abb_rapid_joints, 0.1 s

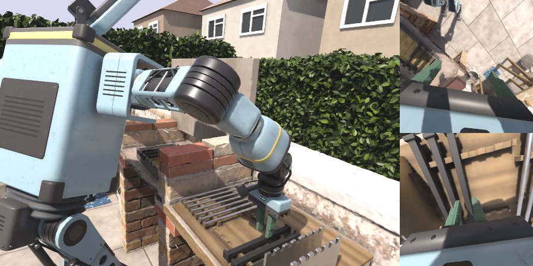R joints 94 126 -115 107 89 -52 14, 91 -648 67, 1 1 -100, 57 82 1, 26. L joints 129 67 -78 124 115 -110 63, 342 308 400, 0 0 -100, 0 100 0, 110. Torso joints 465. Base. Camera -538 -707 506, 89 39 -26, 41 -91 5
T_ROB_R: MoveAbsJ [93.7,125.7,-114.6,106.7,89.1,-51.8,13.5], vmax, fine, tool0;
T_ROB_R: g_MoveTo 25.5;
T_ROB_L: MoveAbsJ [129.2,67.3,-77.9,124.4,115.1,-110.1,62.6], vmax, fine, tool0;
T_ROB_L: g_MoveTo 110.0;
Set_torso [464.6];
Set_base [0.0,0.0,0.0];

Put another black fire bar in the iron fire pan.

T_ROB_R: MoveAbsJ [95.8,124.3,-118.1,105.0,88.3,-50.4,13.8], vmax, fine, tool0;
T_ROB_L: MoveAbsJ [129.0,67.3,-78.0,124.4,114.9,-110.0,62.5], vmax, fine, tool0;
